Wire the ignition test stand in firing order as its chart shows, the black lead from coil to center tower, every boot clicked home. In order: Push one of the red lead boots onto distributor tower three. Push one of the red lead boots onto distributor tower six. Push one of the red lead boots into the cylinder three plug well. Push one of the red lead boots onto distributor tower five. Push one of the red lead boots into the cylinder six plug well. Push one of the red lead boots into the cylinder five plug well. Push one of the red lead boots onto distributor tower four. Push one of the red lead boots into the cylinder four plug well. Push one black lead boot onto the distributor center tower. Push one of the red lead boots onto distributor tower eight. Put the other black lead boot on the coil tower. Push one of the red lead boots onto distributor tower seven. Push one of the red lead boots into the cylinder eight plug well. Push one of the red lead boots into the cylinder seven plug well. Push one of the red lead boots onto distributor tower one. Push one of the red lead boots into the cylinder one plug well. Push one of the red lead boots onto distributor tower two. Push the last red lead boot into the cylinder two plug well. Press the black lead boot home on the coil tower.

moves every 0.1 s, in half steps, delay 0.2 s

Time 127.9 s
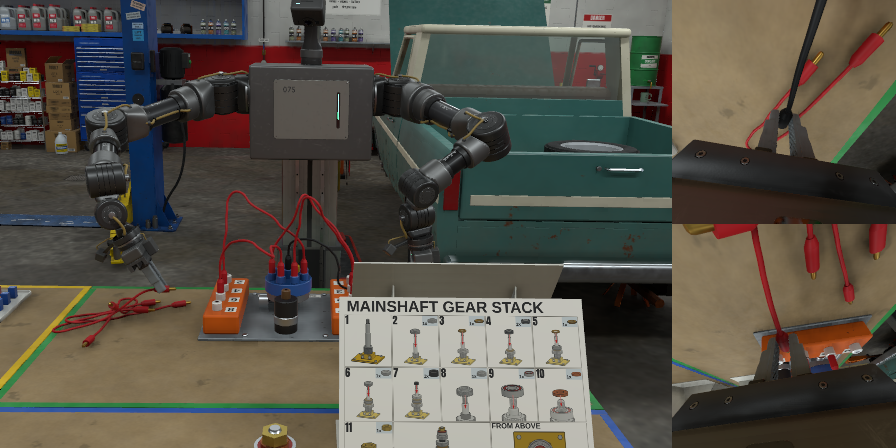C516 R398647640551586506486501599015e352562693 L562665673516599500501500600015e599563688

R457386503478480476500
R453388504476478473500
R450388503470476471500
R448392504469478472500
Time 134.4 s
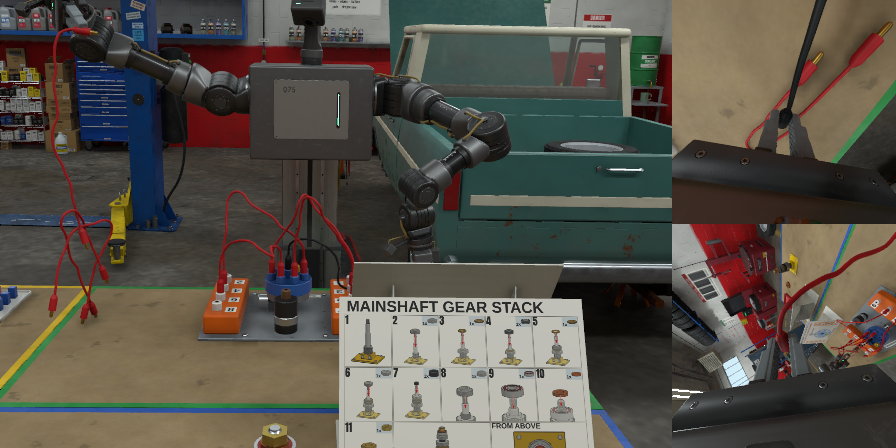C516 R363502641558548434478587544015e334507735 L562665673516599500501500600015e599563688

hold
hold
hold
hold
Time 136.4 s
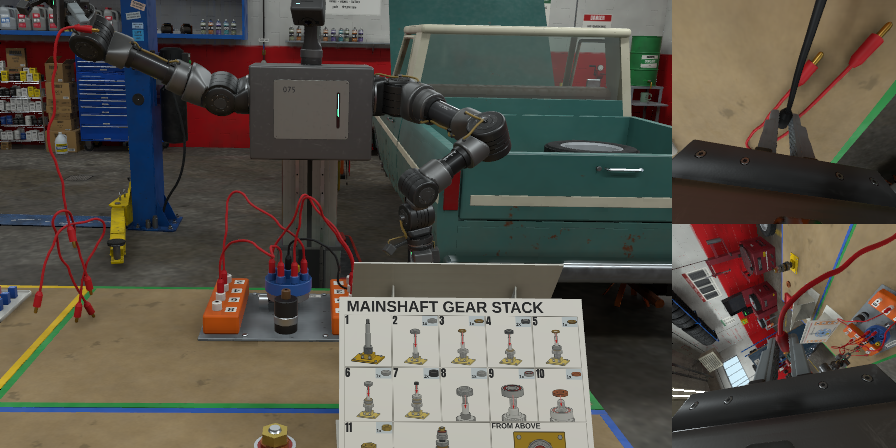C516 R363502641559548434478587544015e334507735 L562665673516599500501500600015e599563688

hold
hold
hold
hold
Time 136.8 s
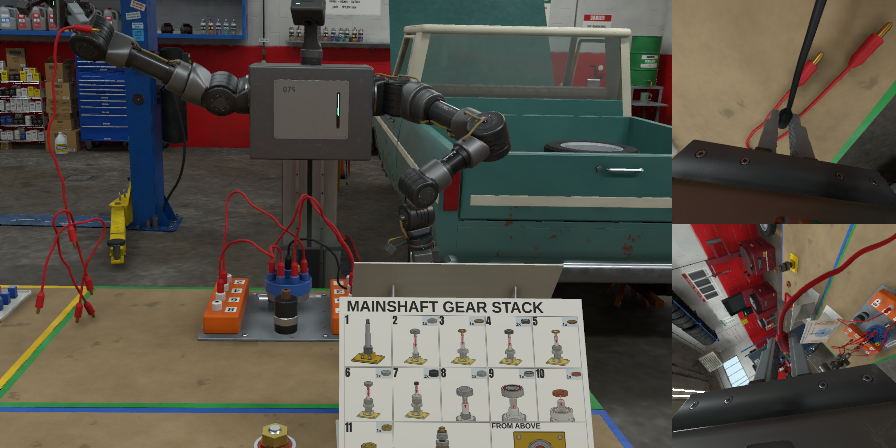C516 R363502641559548434478587544015e334507735 L562665673516599500501500600015e599563688

hold
hold
hold
hold
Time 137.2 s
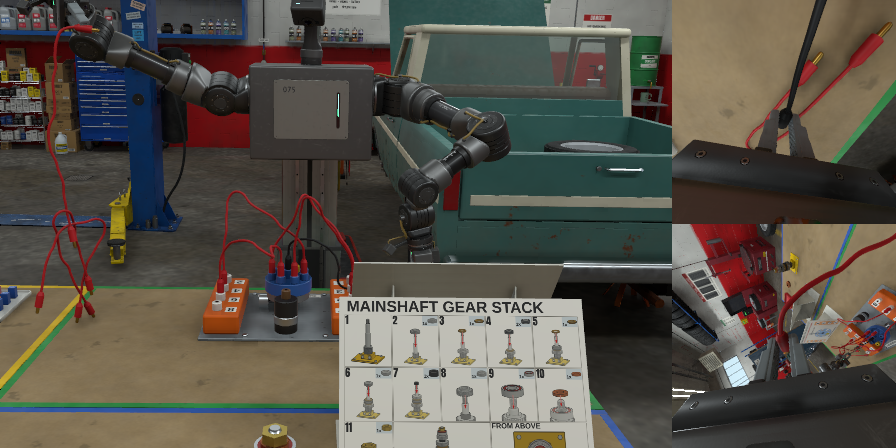C516 R363502641559548434478587544015e334507735 L562665673516599500501500600015e599563688

hold
hold
R514508492
R529518482
R543530471
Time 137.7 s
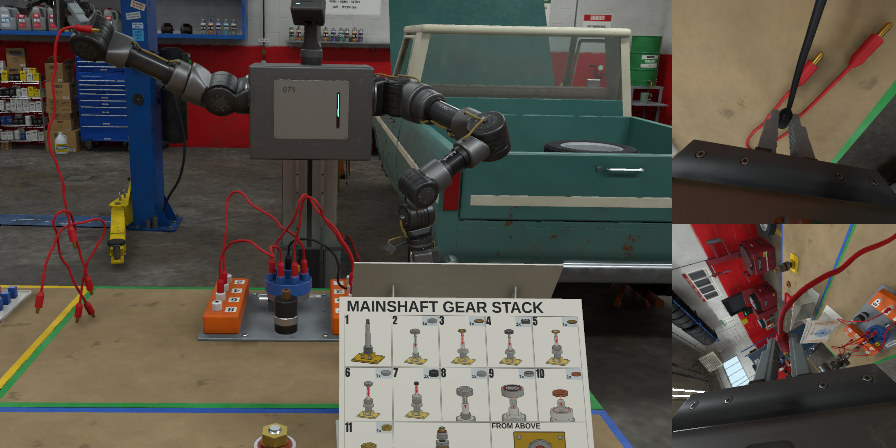C516 R364502641559548434478587544015e334508735 L562665673516599500501500600015e599563688

R555540463
R567550456e497522483
R577556450
R587560446
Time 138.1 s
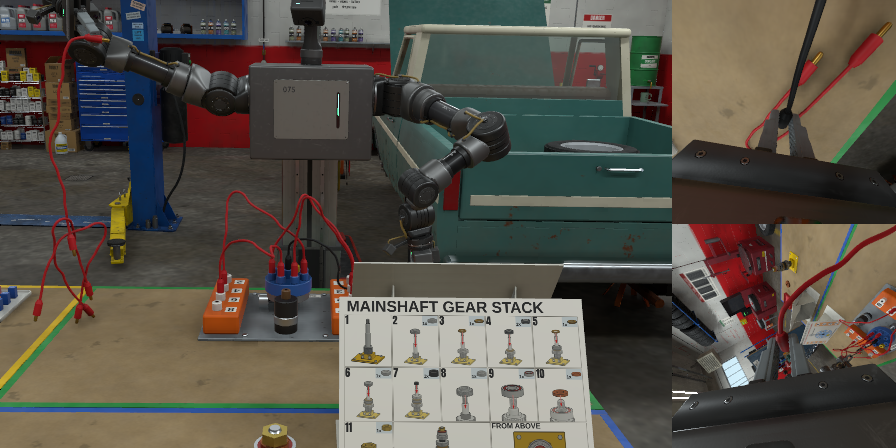C516 R374509634558548435477587544015e333512731 L562665673516599500501500600015e599563688

R588562445
R582560447
R574554452
R565546460
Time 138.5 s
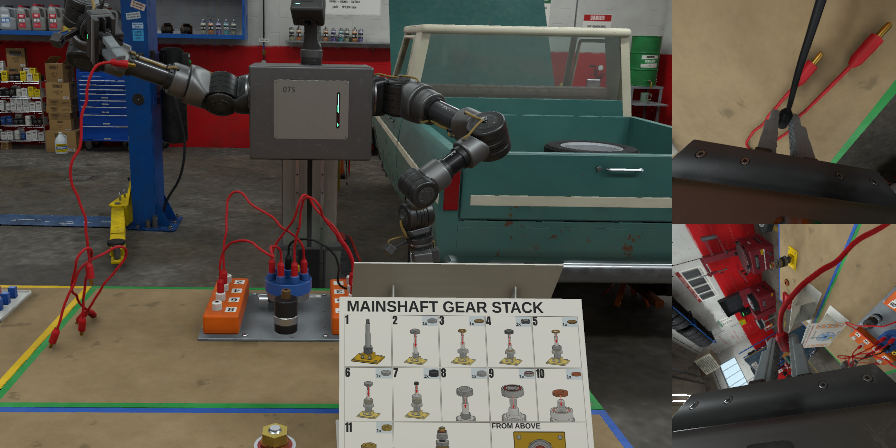C516 R391523622558548435477587544015e336515723 L562665673516599500501500600015e599563688

R553538467
R541528475e515498474
R529520482e511496484
R516510492
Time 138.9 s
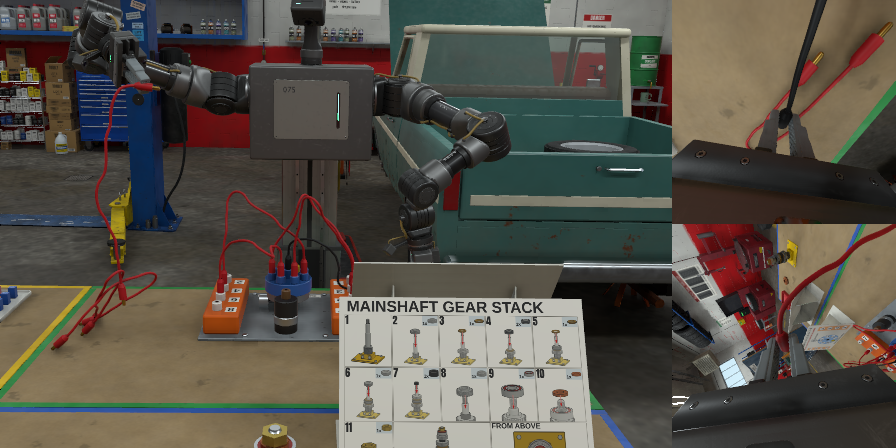C516 R404532614559548435478587544015e339516715 L562665673516599500501500600015e599563688

hold
hold
hold
hold
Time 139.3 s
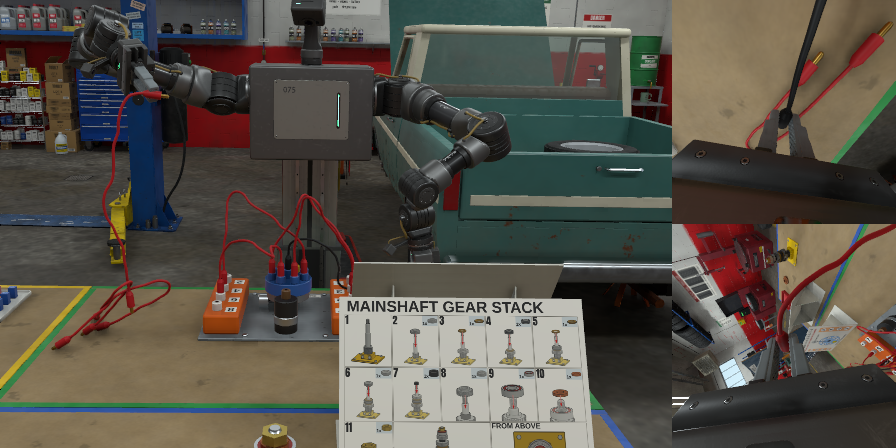C516 R407534612559548435478587544015e340516714 L562665673516599500501500600015e599563688

R500500500
hold
hold
hold
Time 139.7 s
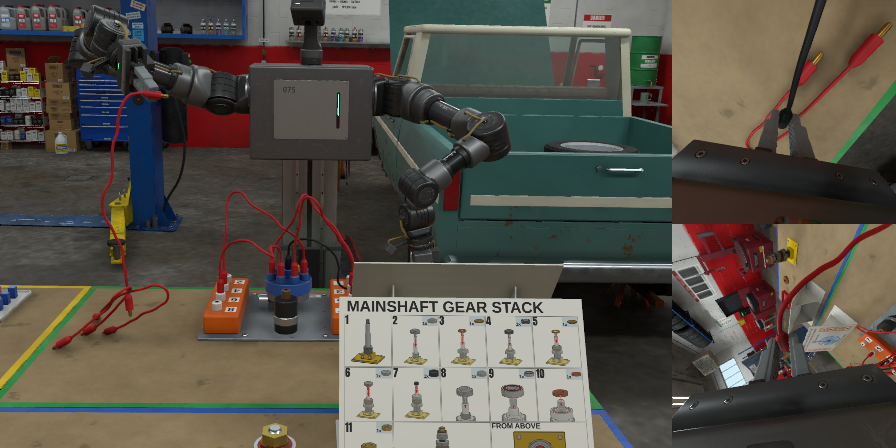C516 R407534612559548435478587544015e340516714 L562665673516599500501500600015e599563688

hold
R495506484
R491514466
R484524444
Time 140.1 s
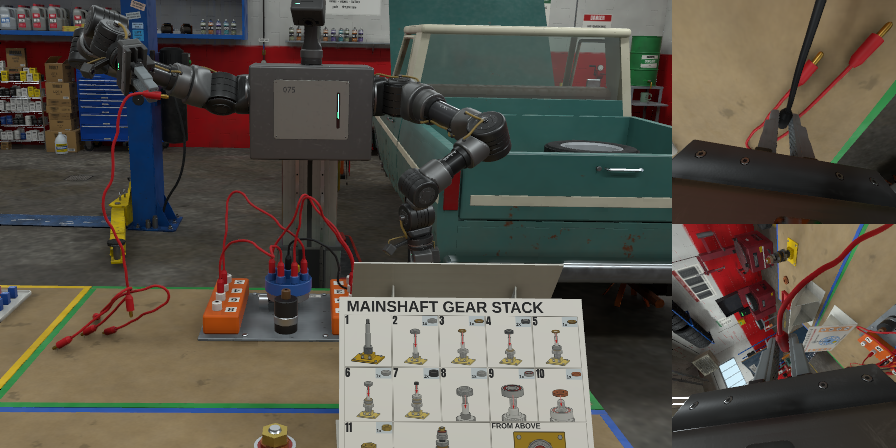C516 R407534612559548434478587544015e341516713 L562665673516599500501500600015e599563688

R481530432
R480532430
R479528436
R484520451
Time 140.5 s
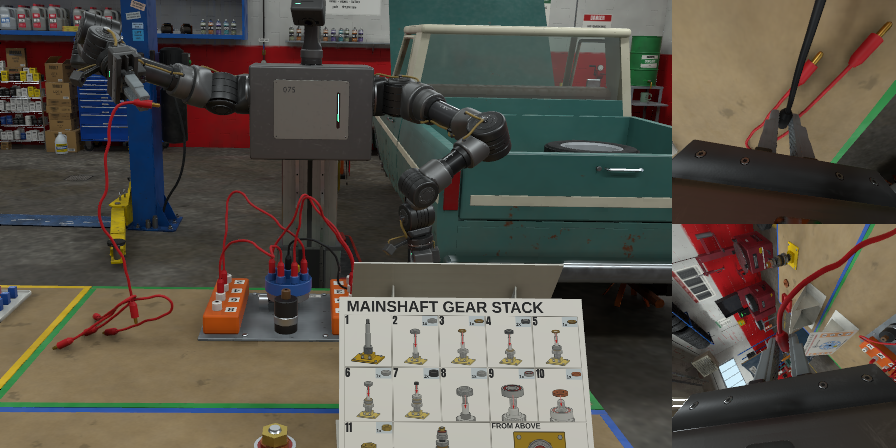C516 R403540599559548435478587544015e346517705 L562665673516599500501500600015e599563688

R488514465
R494506483
hold
R501498502
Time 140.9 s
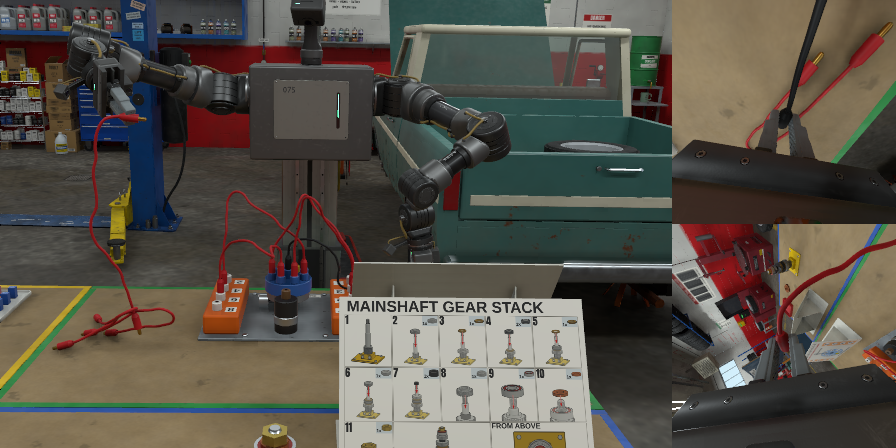C516 R400544589559548435478587544015e350519699 L562665673516599500501500600015e599563688

hold
hold
hold
hold
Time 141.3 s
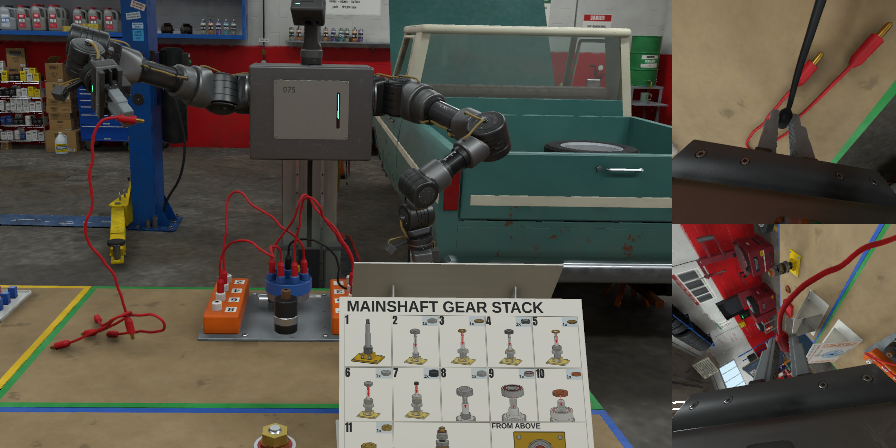C516 R400544589559548434478587544015e350519699 L562665673516599500501500600015e599563688

hold
hold
hold
hold
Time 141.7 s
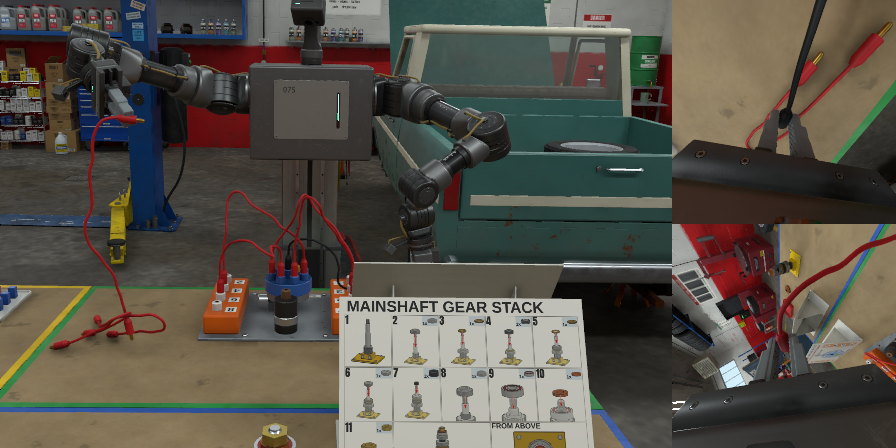C516 R400544589559548435478587544015e350519699 L562665673516599500501500600015e599563688

hold
hold
hold
R498516508
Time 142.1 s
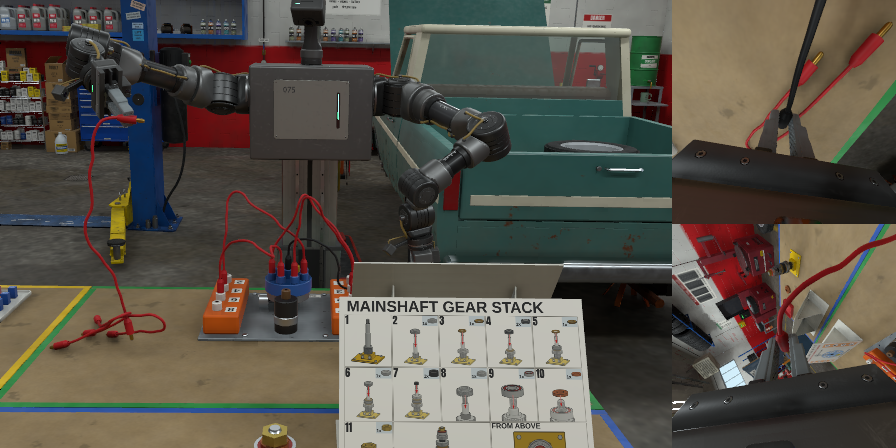C516 R400544589559548435478587544015e350519699 L562665673516599500501500600015e599563688

R496534517
R493556523500496500500e476526518
R491574527502492499500e476530518
R490596530503490501500
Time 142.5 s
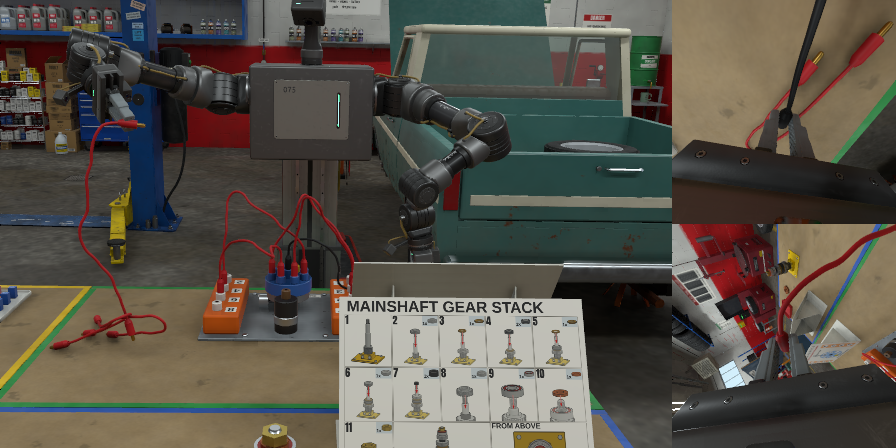C516 R400549591559548435478587543015e347522701 L562665673516599500501500600015e599563688

R491608531503488501500
R490616537504486500500
R488612545504486500500
R489590554503486501500
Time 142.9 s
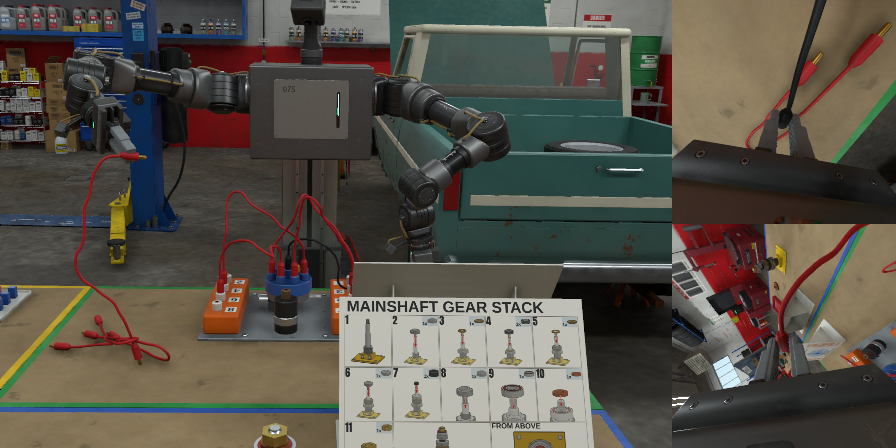C516 R398570598564549441474586543015e342532704 L562665673516599500501500600015e599563689

R486568565503486501500
R486538579504486500500
R485516594504486500500e464500563
R482504608504486500500e459498578
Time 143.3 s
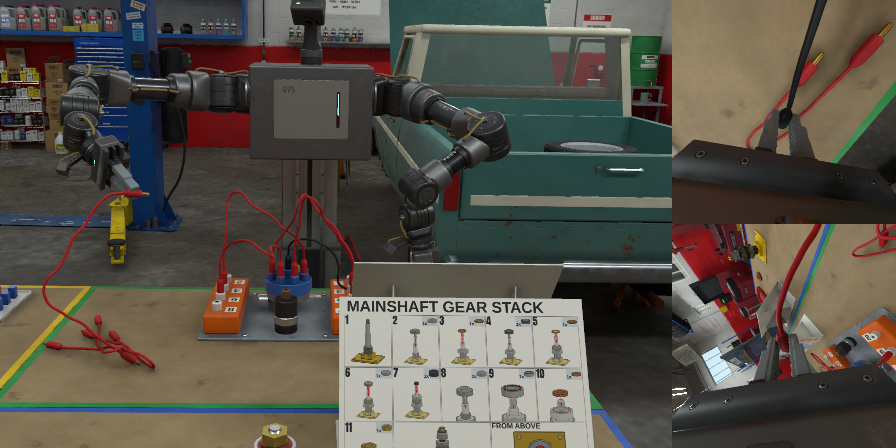C516 R395588610569551448470585543015e336539711 L562665673516599500501500600015e599563689

R482500619504486500500e459504589
R482498627504484500500
R483500628504484500500
R484496625503484498500
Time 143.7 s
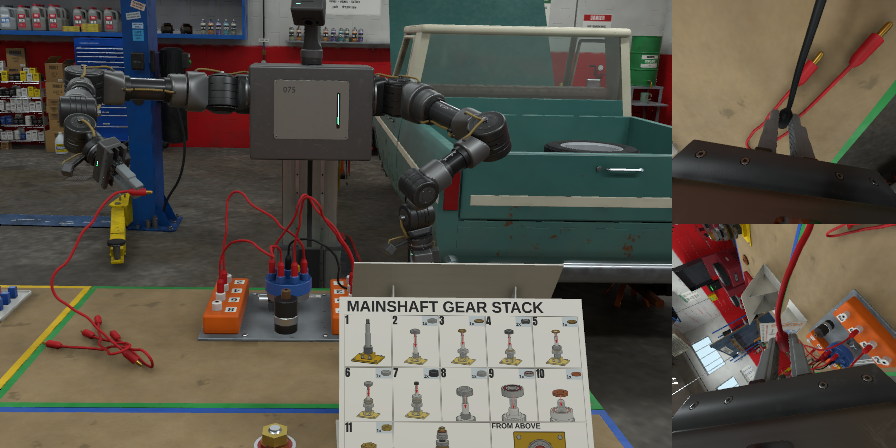C516 R391589633574552457466584542015e328540730 L562665673516599500501500600015e599563688

R487498623503486498500
R492498609504486500500
R496494588504484500500
R500478561504484500500
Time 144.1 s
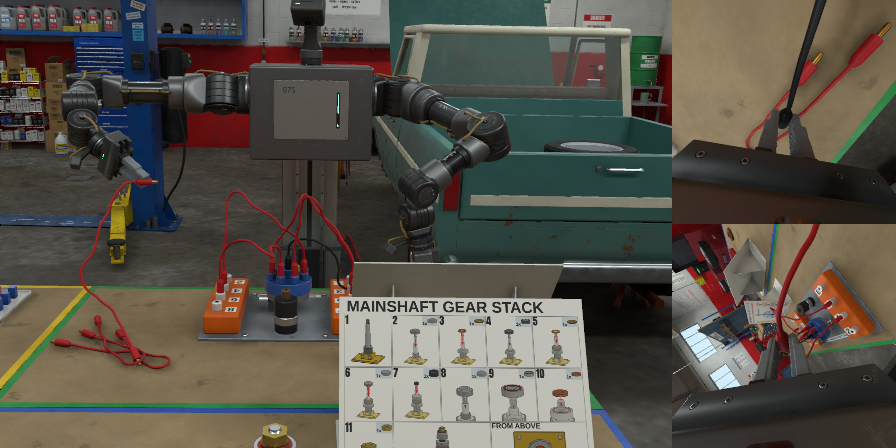C516 R388589660578552465463584540015e323547751 L562665673516599500501500600015e599563688

R504458540504486500500
R508430524504486500500
R508412514503484498500
R509410506503486498500
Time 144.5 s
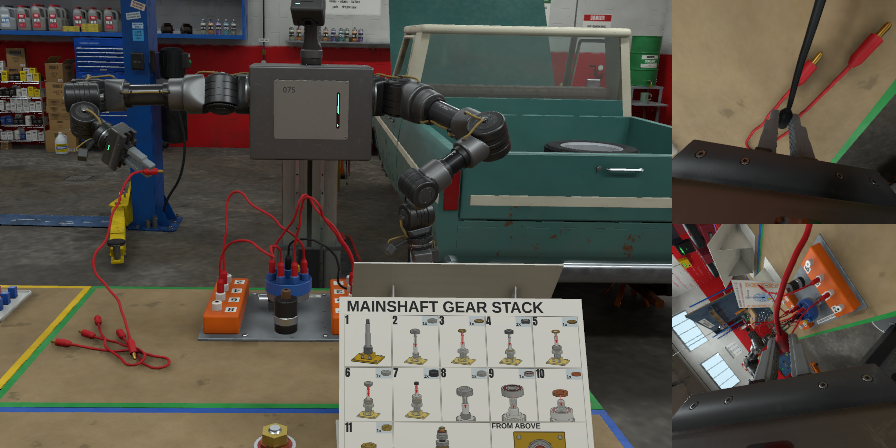C516 R388583672582552475459583538015e323547755 L562665673516599500501500600015e599563688

R508422505503488498500
R505440504
R505456504502496499500
R502476503
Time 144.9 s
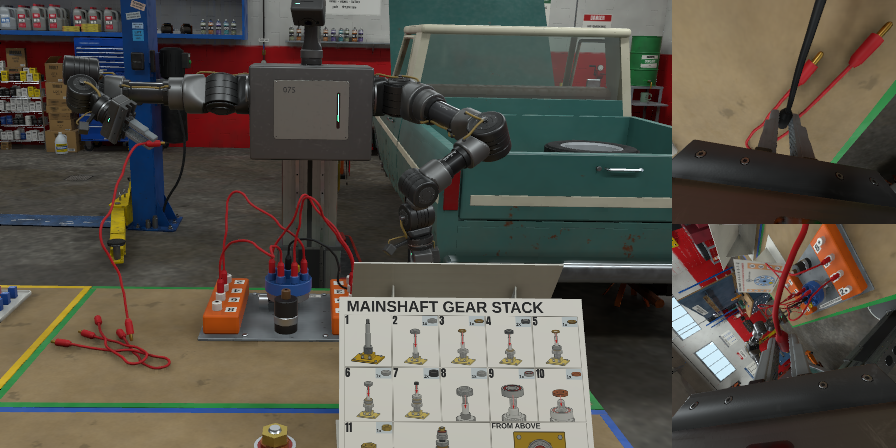C516 R390566674584551484457583536015e323543749 L562665673516599500501500600015e599563688

hold
hold
hold
hold
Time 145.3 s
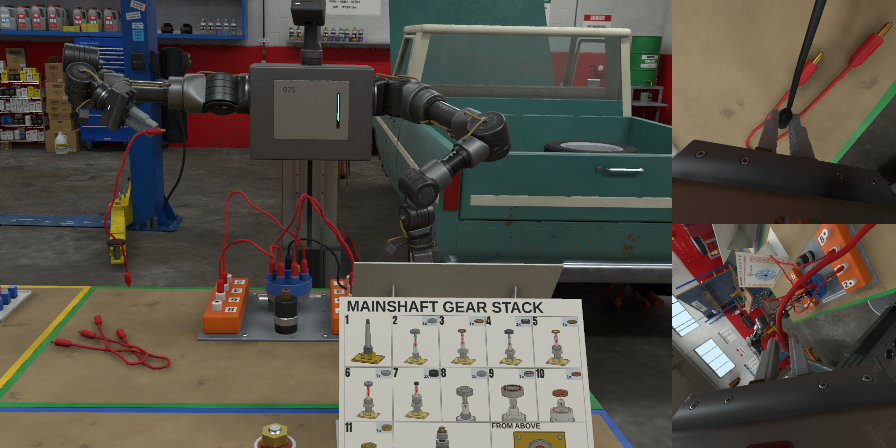C516 R390562674585551485457582536015e323542749 L562665673516599500501500600015e599563688

hold
hold
hold
hold
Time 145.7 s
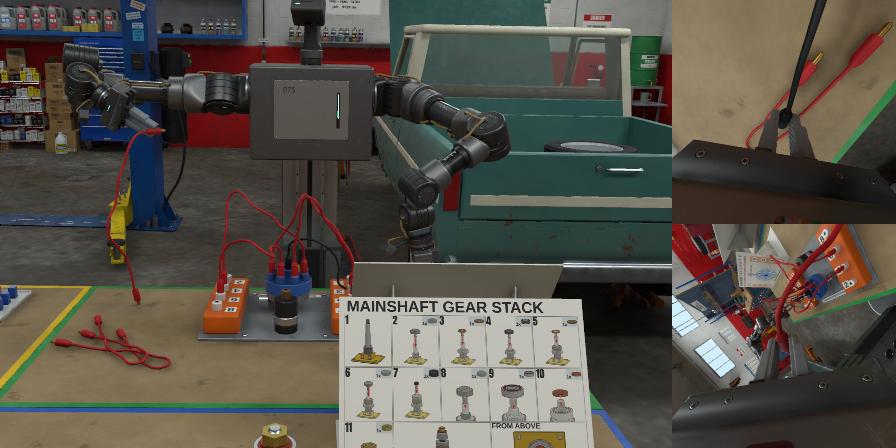C516 R390562674585551485457582536015e323542749 L562665673516599500501500600015e599563688

hold
hold
hold
hold
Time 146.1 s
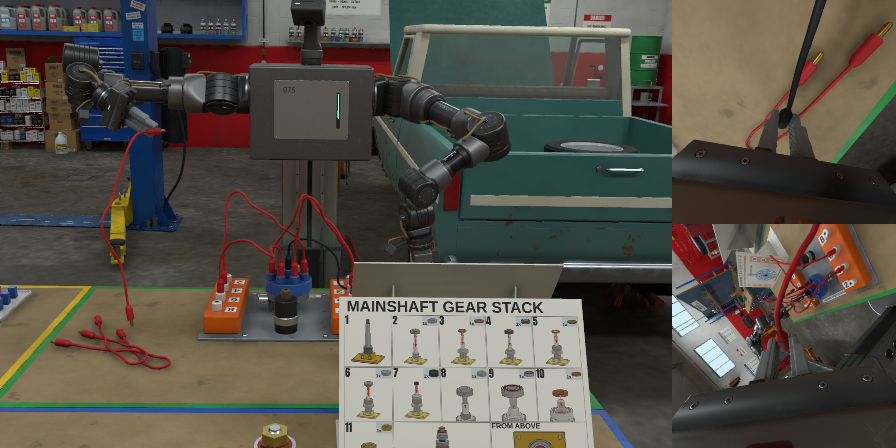C516 R390562674585551485457582536015e323542749 L562665673516599500501500600015e599563688

hold
hold
hold
hold
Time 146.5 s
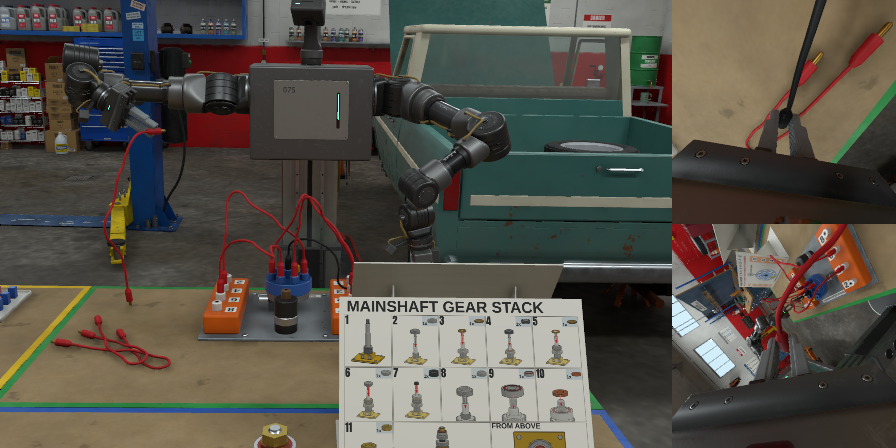C516 R390562674585551485457582536015e323542749 L562665673516599500501500600015e599563688

hold
hold
hold
hold
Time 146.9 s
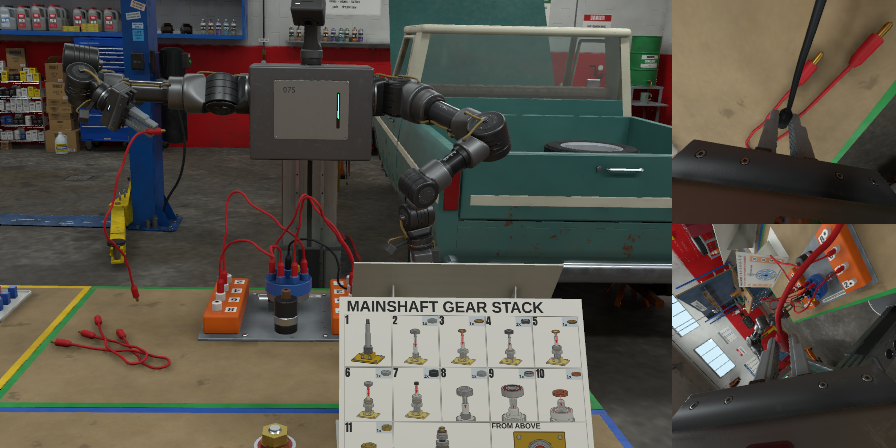C516 R390562674585551485457582536015e323542749 L562665673516599500501500600015e599563688

hold
hold
hold
hold
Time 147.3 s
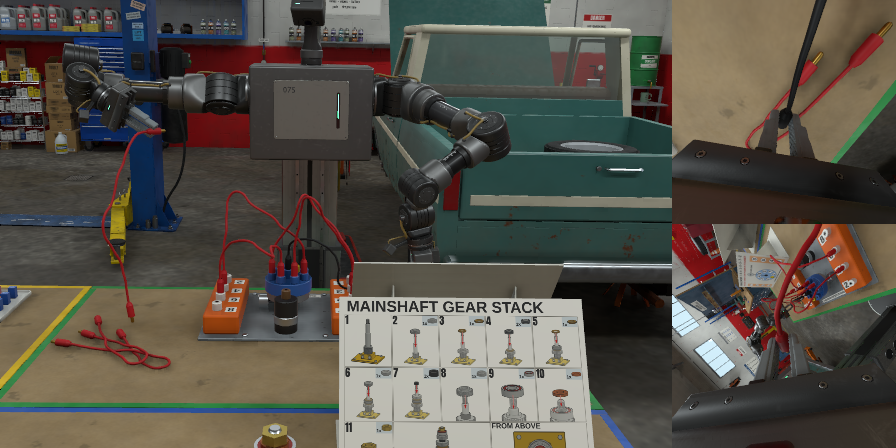C516 R390562674585551485457582536015e323542749 L562665673516599500501500600015e599563688

hold
hold
hold
hold
